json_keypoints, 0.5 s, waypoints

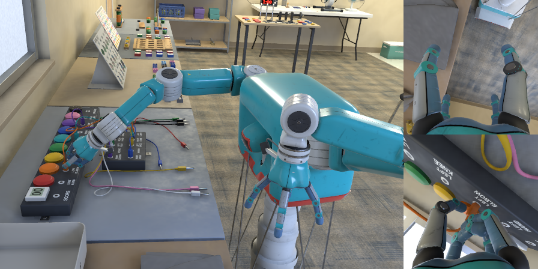R 715 -130 847, 67 -25 -70, 34 94 0, 22, tips 0 -19 118, -12 0 96, 0 16 123, 18 0 75. L 234 458 1025, 0 0 -100, -50 -87 0, 126, tips 0 73 123, 73 0 123, 0 -73 123, -73 0 123. Base. Camera 577 1105 1506, -22 -89 -41, -98 21 6
{"right": {"points": [634.2, -99.8, 930.3, 707.9, -149.3, 846.8, 722.2, -110.0, 846.6], "thumb": [0.0, -19.0, 117.8], "index": [-11.6, 0.0, 95.9], "middle": [0.0, 16.2, 123.4], "ring": [17.6, 0.0, 75.4]}, "left": {"points": [234.5, 458.4, 1145.4, 197.5, 395.1, 1025.6, 270.8, 521.4, 1025.3], "thumb": [0.0, 72.7, 123.1], "index": [72.8, 0.0, 123.1], "middle": [0.0, -72.8, 123.1], "ring": [-72.8, 0.0, 123.1]}, "base": [0.0, 0.0, 0.000]}

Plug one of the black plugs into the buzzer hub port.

{"right": {"points": [599.8, -78.1, 979.8, 673.5, -125.4, 895.5, 686.7, -89.4, 895.5], "thumb": [0.0, -17.2, 115.6], "index": [-17.9, 0.0, 84.0], "middle": [0.0, 15.7, 123.9], "ring": [17.3, 0.0, 79.8]}, "left": {"points": [234.7, 458.4, 1145.1, 197.7, 395.1, 1025.3, 271.0, 521.4, 1025.0]}, "base": [0.1, 0.0, 0.000]}
